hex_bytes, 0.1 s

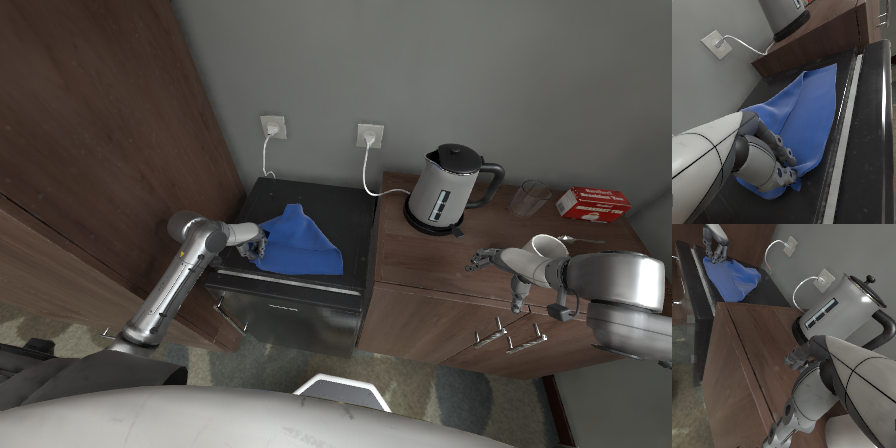R 360 553 246, 2 100 -5, -42 5 90, 104, tips 9 -10 133, 25 112 135, 6 113 135, -11 113 131. L -245 676 410, 0 100 0, -77 0 -63, 2, tips 16 -38 136, 26 -55 136, 7 -57 136, -11 -52 132. Base. Head 10 52. Camera 1414, 0 79 61, 100 0 0

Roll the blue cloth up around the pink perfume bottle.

800800800800800800000800800800800800800800800800800800800800800800800800800FFF80D78C7E47F38207EB7FB80C7F1800800800800800800800800
